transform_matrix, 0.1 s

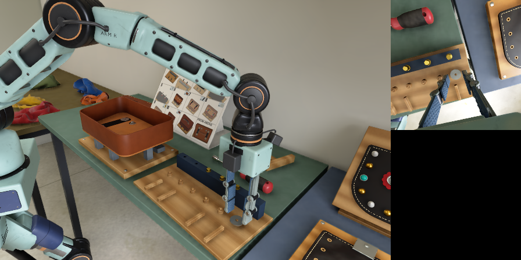R 563 -327 58, 0 0 -100, 33 -94 0, 40. Base. Camera 276 -727 477, 36 84 -41, 92 -39 2
matrix: 0.943 0.333 0.003 0.563 0.333 -0.943 -0.003 -0.327 0.002 0.004 -1.000 0.058; gripper: 0.040
base: 0.000 0.000 0.000

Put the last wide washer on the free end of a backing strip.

matrix: 0.942 0.335 0.004 0.563 0.335 -0.942 -0.001 -0.327 0.003 0.002 -1.000 0.052
